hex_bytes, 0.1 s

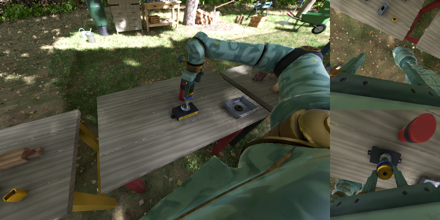R 122 360 440, 0 100 0, 61 0 79, 43. L -534 84 -151, 0 100 0, 83 0 56, 110. Base. Head -34 49. Camera 531, 0 75 66, 100 0 0

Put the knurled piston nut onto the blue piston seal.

800800800800800800B95800800800800800800000800800800800800
